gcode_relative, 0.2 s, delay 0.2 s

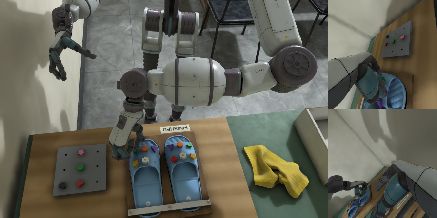R 333 -326 160, 54 81 -25, 84 -53 9, 119, tips 21 -14 152, 30 130 154, 6 130 155. L 628 -64 81, 16 36 -92, -85 52 5, 9, tips 24 -37 133, 26 -78 135, 9 -54 91. Base. Camera 979 40 875, -56 -2 -83, -10 99 4

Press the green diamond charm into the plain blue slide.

T2 G91 G1 X3.7 Y0.5 Z-4.8 A-0.2 B-0.5 C-0.2 S9.1
T2 M100 (index) 0.4 -1.0 1.1
